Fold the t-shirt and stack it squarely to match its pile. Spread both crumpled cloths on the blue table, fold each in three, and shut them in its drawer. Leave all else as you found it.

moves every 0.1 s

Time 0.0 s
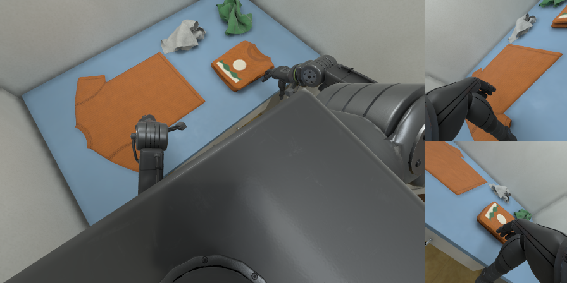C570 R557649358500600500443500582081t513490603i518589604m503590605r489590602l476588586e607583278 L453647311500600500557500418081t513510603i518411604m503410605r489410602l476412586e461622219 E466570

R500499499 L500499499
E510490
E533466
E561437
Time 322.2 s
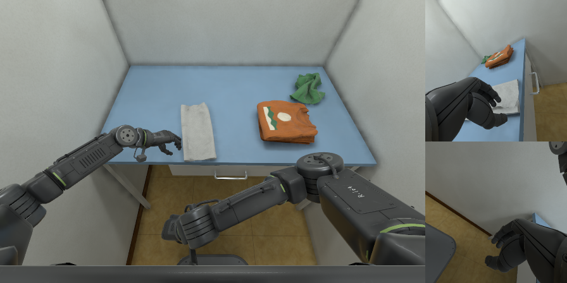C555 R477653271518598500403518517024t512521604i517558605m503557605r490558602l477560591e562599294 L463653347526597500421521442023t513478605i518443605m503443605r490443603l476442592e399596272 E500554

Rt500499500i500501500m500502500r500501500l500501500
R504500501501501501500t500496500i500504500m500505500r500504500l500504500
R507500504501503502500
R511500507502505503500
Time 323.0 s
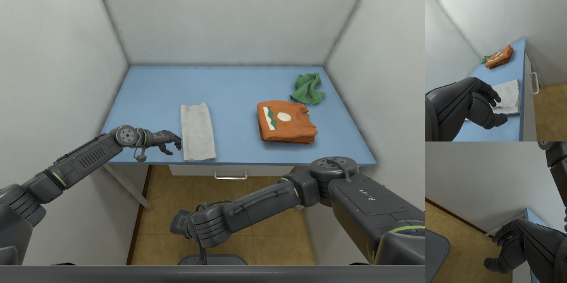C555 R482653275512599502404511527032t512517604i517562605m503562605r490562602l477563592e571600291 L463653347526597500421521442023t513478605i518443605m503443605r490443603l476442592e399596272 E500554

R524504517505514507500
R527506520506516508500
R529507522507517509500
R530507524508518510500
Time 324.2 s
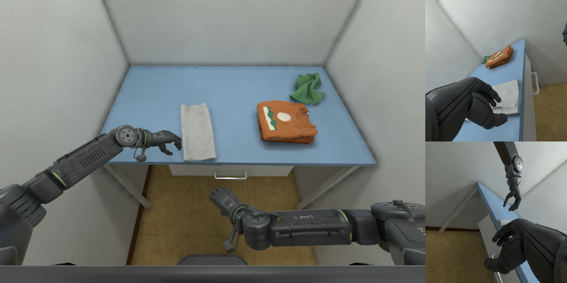C555 R506661298489596525439474574032t512517604i517562605m503562605r490562602l477563592e598604267 L463653347526597500421521442023t513478605i518443605m503443605r490443603l476442592e399597272 E500554

R517513523508519510500
R515513523508519510500e496512483
R513513523508519510500e492513487
R511513523507517507500e490512492
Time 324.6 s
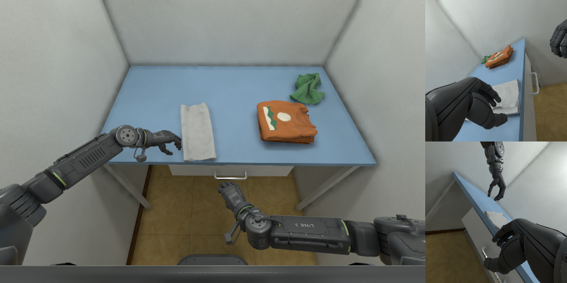C555 R511666307485592535459462583032t512517604i517562605m503562605r490562602l477563592e598608261 L463653347526597500421521442023t513478605i518443605m503443605r490443603l476442592e399597272 E500554

R510514523505515505500e488511496
R509515523504513502500
R509516523503512501500
R508517523503512500500
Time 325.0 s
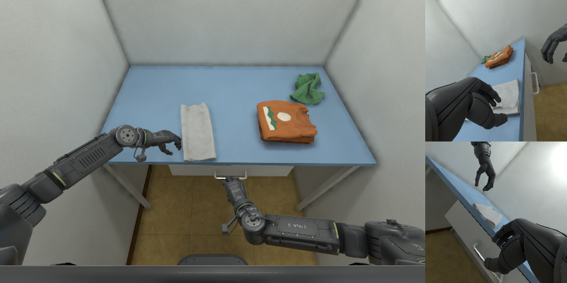C555 R514670315487590542474456586032t512517604i517562605m503562605r490562602l477563592e594611260 L463653347526597500421521442023t513478605i518443605m503443605r490443603l476442592e399596272 E500554

R508518522503512500500
R507519522503512500500
R506520521503511500500
R505519520502510501500
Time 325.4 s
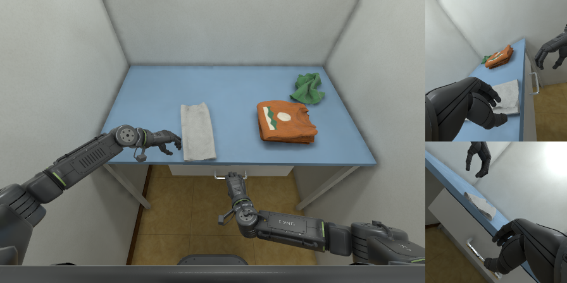C555 R516677322493588546485453587032t512517604i517562605m503562605r490562602l477563592e588615260 L463653347526597500421521442023t513478605i518443605m503443605r490443603l476442592e399596272 E500554

R504518518502509501500
R503516516502509500500
R502515514502508500500e480506506
R501513512501507500500
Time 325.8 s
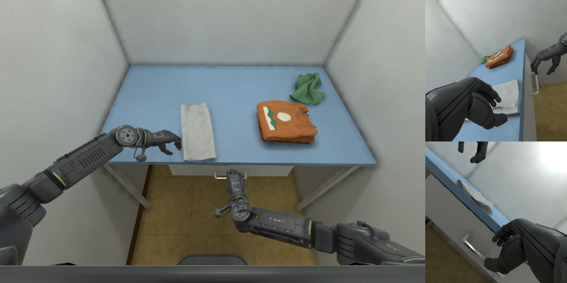C555 R518682328497587549494451587032t512517604i517562605m503562605r490562602l477563592e581617261 L463653347526597500421521442023t513478605i518443605m503443605r490443603l476442592e399596272 E500554

R501511510501505500500
R501508508501504500500
R500506506501503500500
hold
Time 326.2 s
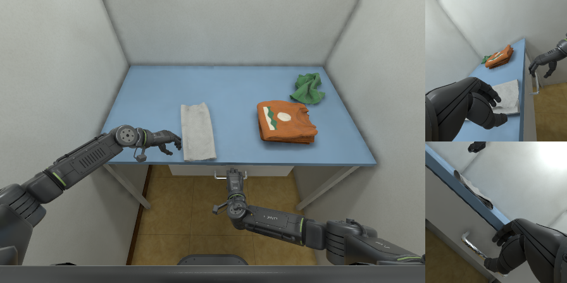C555 R518686331499587550499450587032t512517604i517562605m503562605r490562602l477563592e577619262 L463653347526597500421521442023t513478605i518443605m503443605r490443603l476442592e399596272 E500554

hold
R501500500
hold
hold
R501502501
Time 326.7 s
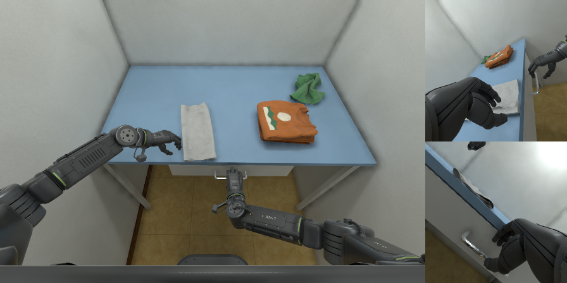C555 R518686332500587550499450587032t512517604i517562605m503562605r490562602l477563592e576619262 L463653347526597500421521442023t513478605i518443605m503443605r490443603l476442592e399596272 E500554

R500505502
R500509505500501500500
R500512507
R501514508
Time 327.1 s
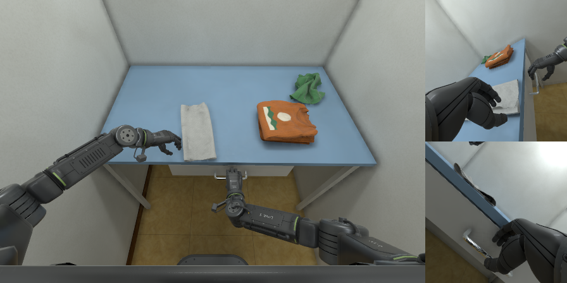C555 R518689334500587550500450587032t512517604i517562605m503562605r490562602l477563592e573619263 L463653347526597500421521442023t513478605i518443605m503443605r490443603l476442592e399596272 E500554

R501515508
R501516508
R501515508
R500513507
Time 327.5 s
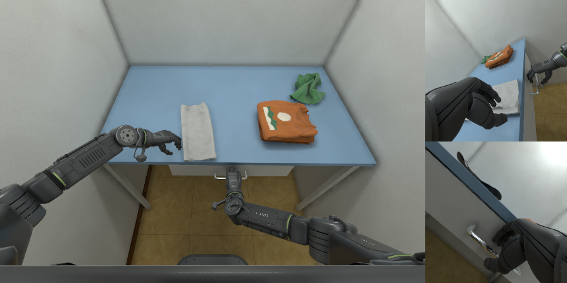C555 R518695337500587550500450587032t512517604i517562605m503562605r490562602l477563592e568620264 L463653347526597500421521442023t513478605i518443605m503443605r490443603l476442592e399596272 E500554

R501510505
R500506503
hold
hold
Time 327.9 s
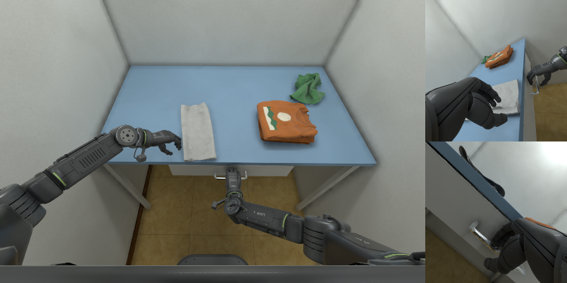C555 R518697338500587550500450587031t512517604i517562605m503560604r490562602l477563592e565620265 L463653347526597500421521442023t513478605i518443605m503443605r490443603l476442592e399597272 E500554

Rm501502501
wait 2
Rt500505500i500496500m500496500r500495500l500495500
hold
Ri500496500m500496500r500495500l500495500
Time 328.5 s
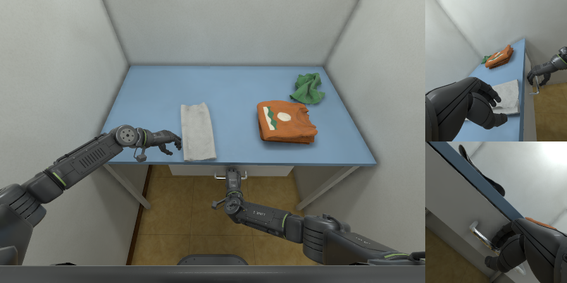C555 R518697338500587550500450587024t512521604i517558605m504557605r490558602l477559592e565620265 L463653347526597500421521442023t513478605i518443605m503443605r490443603l476442592e399596272 E500554

Rt500504500i500496500m500496500r500495500l500495500
Rt500504500i500496500m500496500r500495500l500495500
Ri500496500m500496500r500495500l500495500
Rt500504500i500496500m500496500r500495500l500495500
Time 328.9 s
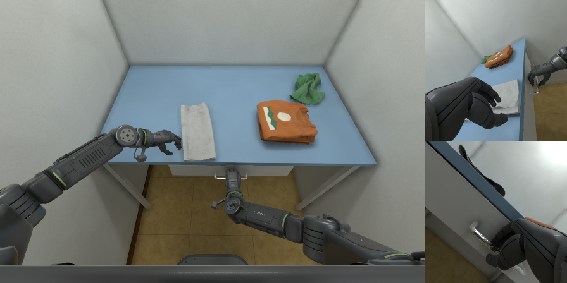C555 R518697338500587550500450587016t513525604i517554605m504552605r490552602l477554592e565620265 L463653347526597500421521442023t513478605i518443605m503443605r490443603l476442592e399596272 E500554

Rt500504500i500496500m500496500r500495500l500495500
Rt500504500i500496500m500496500r500495500l500495500
Rt500504500i500496500m500496500r500495500l500495500
Rt500504500i500496500m500496500r500495500l500495500
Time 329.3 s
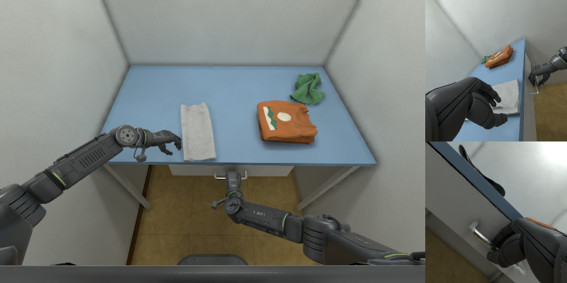C555 R518697338500587550500450587007t513529604i517549605m504547605r490546602l476548592e565620265 L463653347526597500421521442023t513478605i518443605m503443605r490443603l476442592e399596272 E500554

Rt500504500i500495500m500496500r500495500l501495500
Rt500504500i500495500m500495500
Rt500499500i500495500r500499499l501500500
Rt501507498i500498499m500500499r500498499l501498499
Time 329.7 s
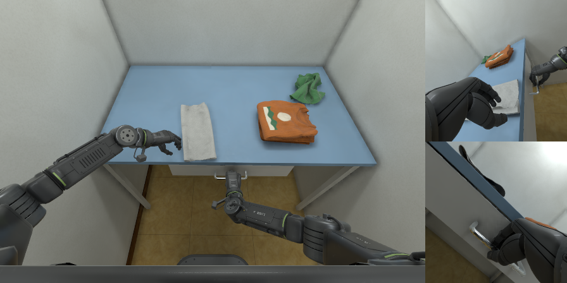C555 R518697338500587550500450587001t513530605i517544606m504542605r489544603l477546592e565620265 L463653347526597500421521442023t513478605i518443605m503443605r490443603l476442592e399596272 E500554

Rt502519492i499492496m500498498r501496498
Rt504530484i499487492m500495496
Rt504531483i499486493m500494497r501495498
Rl501497499
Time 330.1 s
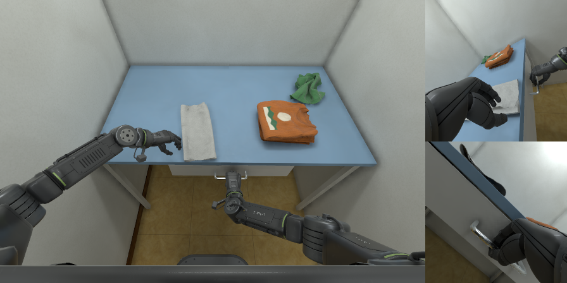C555 R518697338500587550500450587000t513534603i518541604m503540603r490542602l477546592e565620265 L463653347526597500421521442023t513478605i518443605m503443605r490443603l476442592e399596272 E500554

Ri499488494r501495498l501496499
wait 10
R500498496
R500498494
R500498492
R500498490
